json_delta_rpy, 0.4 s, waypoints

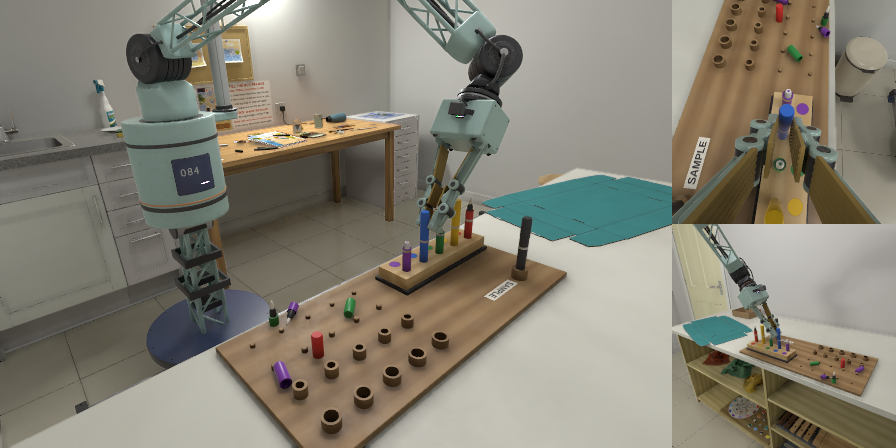R 946 166 130, 2 -57 -82, -100 0 -3, 16. Base. Camera 1399 -447 440, -72 58 -39, 64 76 -5

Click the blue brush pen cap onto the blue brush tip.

{"arm": {"position": {"x": 0.0, "y": 0.1, "z": -2.8}, "rotation": {"roll": 0.0, "pitch": -0.1, "yaw": 0.0}, "grip": 0.00}, "base": {"forward": 0.0, "left": -0.1, "turn_left": 0.0}}
